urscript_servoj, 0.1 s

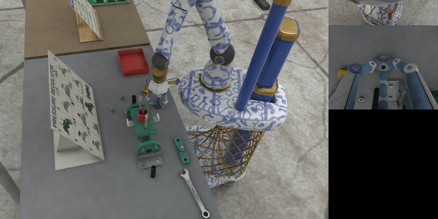R joints 13 24 49 138 -35 31 -20, 321 157 24, 0 0 -100, 9 100 0, 18, tips 0 -17 147, 15 9 147, -15 9 147. Torso joints 528. Base. Camera 222 1095 1063, 4 -65 -76, -99 -14 7
servoj([0.2328, 0.4136, 0.8542, 2.4017, -0.6117, 0.5440, -0.3577])
rq_move(222)
set_thumb([0.000, -0.017, 0.147])
set_index([0.015, 0.009, 0.147])
set_middle([-0.015, 0.009, 0.147])
set_torso([0.528])
set_base([0.000, 0.000, 0.0000])

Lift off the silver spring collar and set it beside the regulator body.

servoj([0.2294, 0.4119, 0.8522, 2.4020, -0.6144, 0.5422, -0.3531])
rq_move(249)
set_thumb([0.000, -0.009, 0.144])
set_index([0.007, 0.004, 0.143])
set_middle([-0.006, 0.003, 0.143])
set_base([0.000, 0.000, -0.0004])
